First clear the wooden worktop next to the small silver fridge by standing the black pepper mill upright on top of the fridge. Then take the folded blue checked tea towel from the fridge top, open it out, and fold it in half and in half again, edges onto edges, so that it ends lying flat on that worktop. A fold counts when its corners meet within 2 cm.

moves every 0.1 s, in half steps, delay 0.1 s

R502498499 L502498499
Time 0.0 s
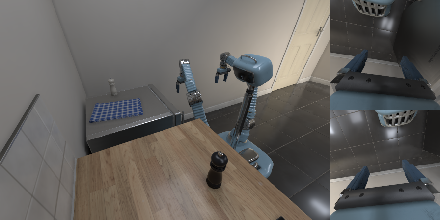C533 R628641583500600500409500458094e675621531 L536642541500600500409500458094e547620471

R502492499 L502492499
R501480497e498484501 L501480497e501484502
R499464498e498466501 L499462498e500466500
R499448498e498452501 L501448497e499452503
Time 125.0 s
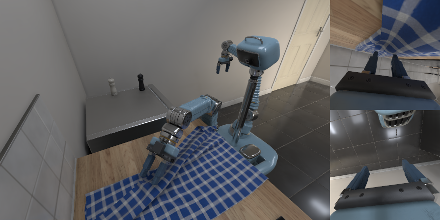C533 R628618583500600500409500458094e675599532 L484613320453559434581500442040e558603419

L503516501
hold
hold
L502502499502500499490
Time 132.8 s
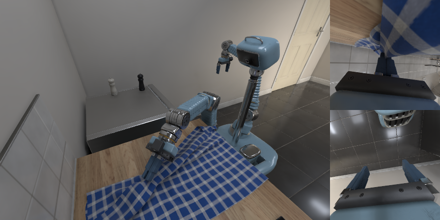C533 R628618583500600500409500458094e675599532 L483609320452548427582495443005e558600425

L494464510490502503500
L494456513489504504500
L492456514489504504500
L494460510490504503500
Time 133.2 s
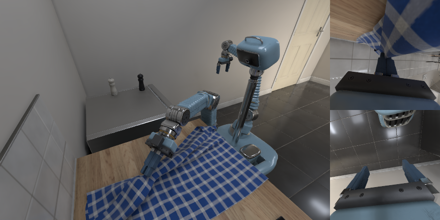C533 R628618583500600500409500458094e675599532 L482604322450544425581493442005e558600427

L495472507492502502500
hold
hold
L502496499
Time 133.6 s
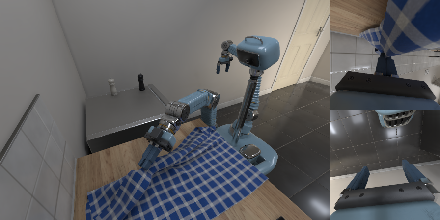C533 R628618583500600500409500458094e675599532 L481599324448539424580492441005e558599429

hold
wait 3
L504510495506500499500
L508526491514500496500
L510544485526498492500
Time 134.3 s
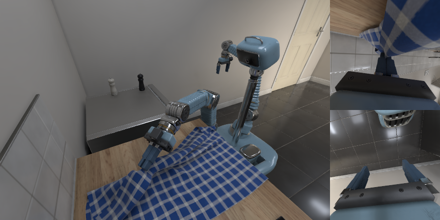C533 R628619583500600500409500458094e675599532 L481600323448541425580493441005e558599429

L512554484530496492500
L510558485528496493500
L508554491519498493500
L506542494
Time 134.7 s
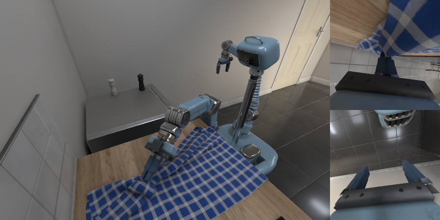C533 R628618583500600500409500458094e675599532 L483611320452556433581499442005e557603421

L504532500503500498513
L503518501
L503508501500500500522
hold
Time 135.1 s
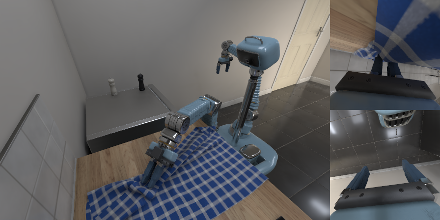C533 R628618583500600500409500458094e675599532 L483617320453559434581500442025e558603420

hold
L500498500
L500498500501500502517
hold
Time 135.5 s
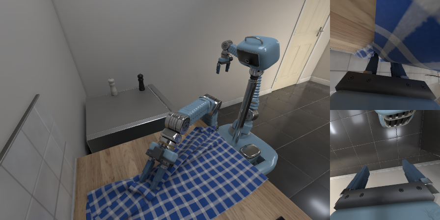C533 R628618583500600500409500458094e675599532 L483617320453558434581500442042e558603420

hold
L502496499
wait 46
L503494501500500500497
L503480501
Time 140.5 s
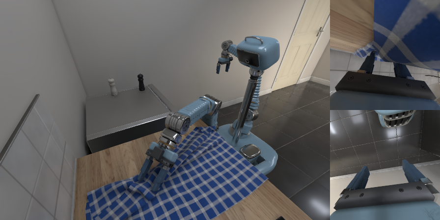C533 R628618583500600500409500458094e675599532 L483617320452558434581500442052e558603420

L506462506502500499493
L520450523504500495500
L536446539508500493496
L538454542508500493500
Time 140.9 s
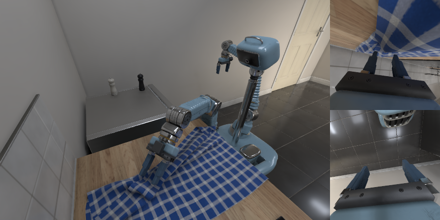C533 R628618583500600500409500458094e675599532 L485610323454560435581500442038e558603419

L531466533507500496500
L515482519
L509492508
hold
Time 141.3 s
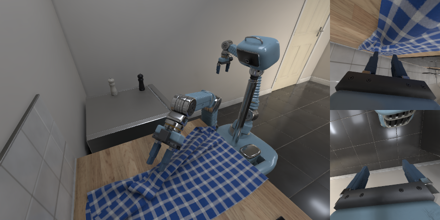C533 R628618583500600500409500458094e675599532 L490605328455564437581500442038e559601423

L502498499
hold
hold
hold
